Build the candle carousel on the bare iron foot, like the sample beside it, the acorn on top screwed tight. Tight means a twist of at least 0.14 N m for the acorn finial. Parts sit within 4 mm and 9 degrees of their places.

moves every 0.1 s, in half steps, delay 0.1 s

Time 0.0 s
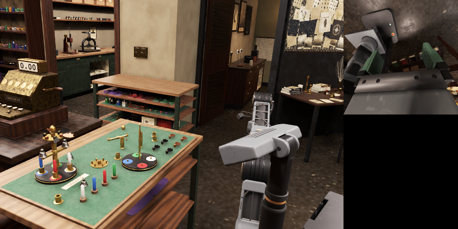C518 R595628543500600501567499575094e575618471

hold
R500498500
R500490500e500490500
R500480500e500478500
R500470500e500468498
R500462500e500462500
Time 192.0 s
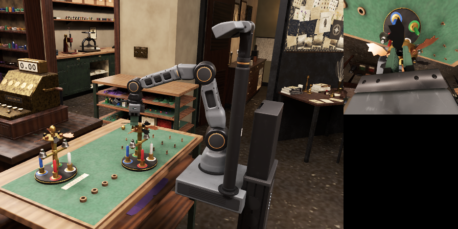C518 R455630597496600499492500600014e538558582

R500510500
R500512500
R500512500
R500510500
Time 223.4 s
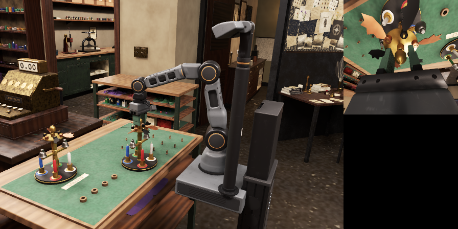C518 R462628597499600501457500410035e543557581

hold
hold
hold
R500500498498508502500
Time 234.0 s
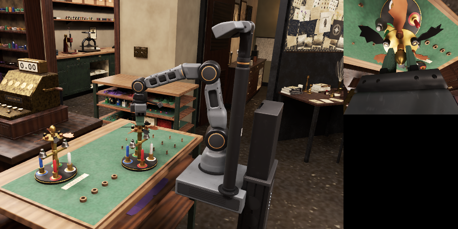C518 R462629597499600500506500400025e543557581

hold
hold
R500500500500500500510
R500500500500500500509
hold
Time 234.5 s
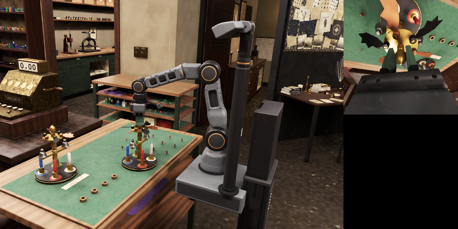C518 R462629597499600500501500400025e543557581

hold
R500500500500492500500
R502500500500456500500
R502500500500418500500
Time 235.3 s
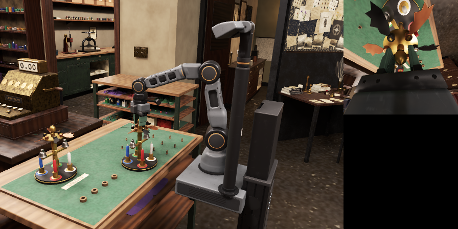C518 R463629597499600500580501440034e543557581

R500500500500396500500
R500500500500396500500
R500500502500396500500
R500500502500396500500
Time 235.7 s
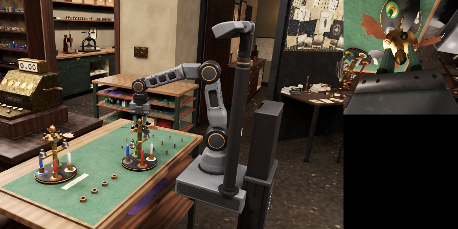C518 R463629597499600500599501513034e543557581

R500500502500396500500
R500500500500398500500
R500500500500396500500
R498500500500402500466
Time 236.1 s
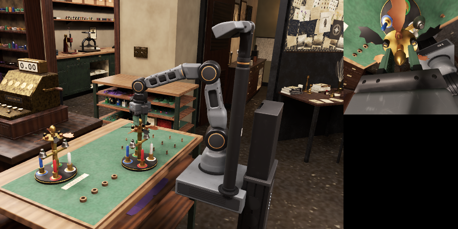C518 R463629597499600499561501579034e543557581

R498500500500440500500
R500500500500480500500
hold
R502500502502500500500
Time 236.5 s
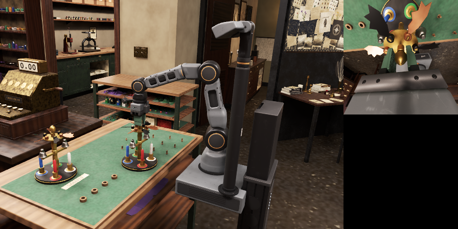C518 R462629597499600499538501593026e543557581

hold
R502500502500508500500
R502500502500546498500
R502500502500586498500
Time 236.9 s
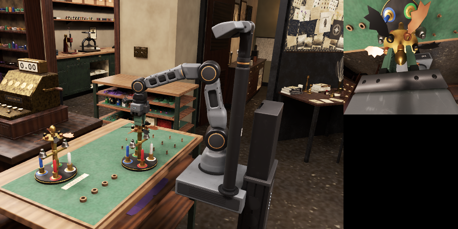C518 R462629597499600500550501587026e543557581

R502500502500606500500
R502500500500608500500
R502500500500608500500
R502500500500606500500
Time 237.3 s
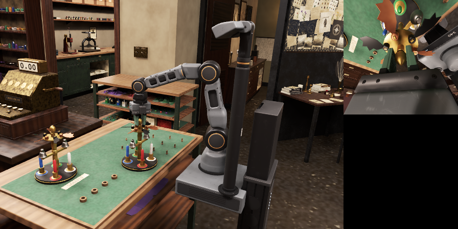C518 R462629597499600500597501525026e543557581

R502500500500596500500
R502500500500580500500
R502500500500568500500
R502500498500560500500
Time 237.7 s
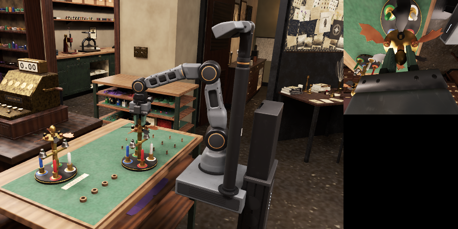C518 R463629597499600500593501463026e543557581

R502500498500550500500
R500500498500542500500
R502500500500536500500
R502500502498530500500
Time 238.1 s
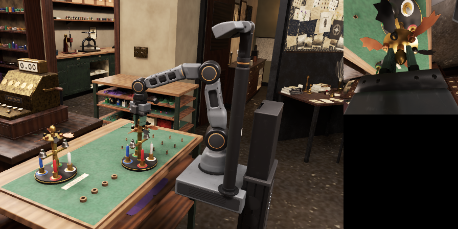C518 R463629597499600500577501436026e543557581

R502500500
R500500500500506500500
hold
hold
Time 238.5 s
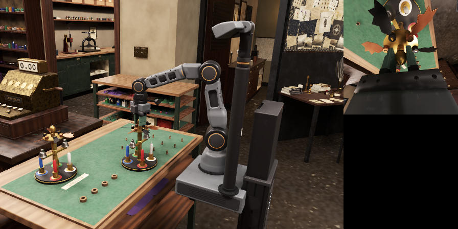C518 R463629597499600500572501431026e543557581

R500500500500500500510
R500500500500500500509
hold
hold
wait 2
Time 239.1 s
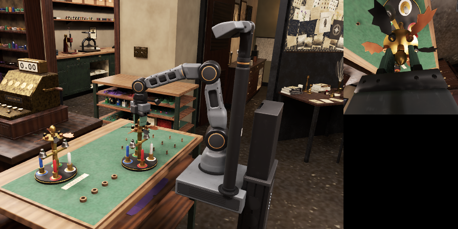C518 R463629597499600500572501431035e543557581

R500498500
R502490500
R502478500
R502464500
R504450498500500500526
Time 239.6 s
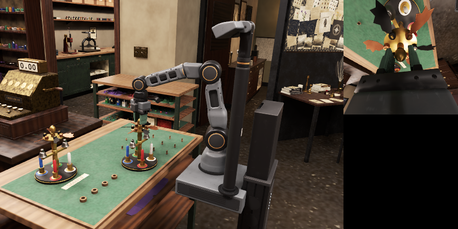C518 R463624597499600500572501431035e545557581

R516438496
R532432494
R540440492
R540452490
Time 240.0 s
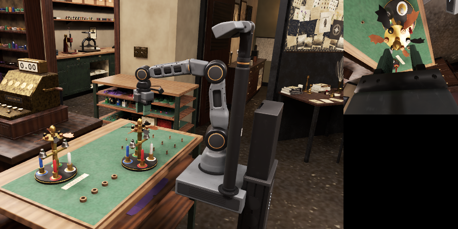C518 R469611596498600500572501431052e552556579

R532468492
R522480496
R510490498
hold
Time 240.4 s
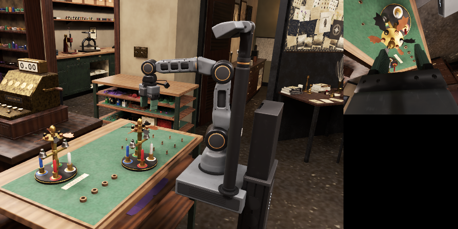C518 R474606595498600500572501431061e558556578

R500500500
hold
hold
hold
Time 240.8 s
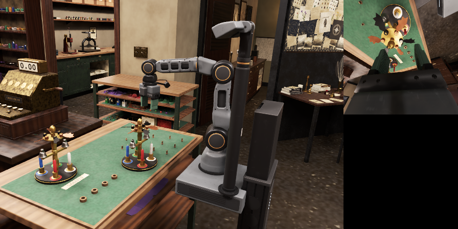C518 R474606594499600500572501431061e558556578

hold
hold
hold
hold
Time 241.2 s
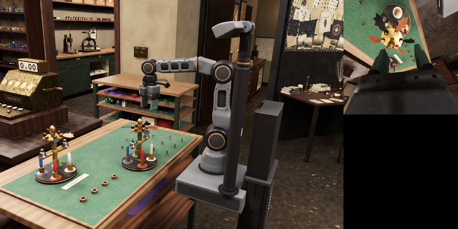C518 R474606595499600500572501431061e558556578

done
